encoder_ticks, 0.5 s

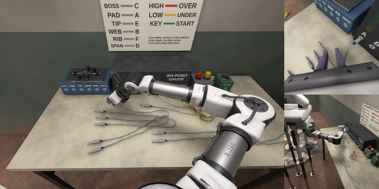R joints 33 94 -93 120 -95 45 9, 642 334 879, 12 65 -75, 99 -16 2, 23. Torso joints 569. Base. Head 20 44. Camera 248 28 1365, 68 24 -69, 34 -94 0
2427,3112,995,3415,969,2559,2146,23,569,0,0,2048,2271,2544

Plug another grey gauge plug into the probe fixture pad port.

2410,3050,1009,3354,1151,2619,1800,23,569,0,0,2048,2271,2544
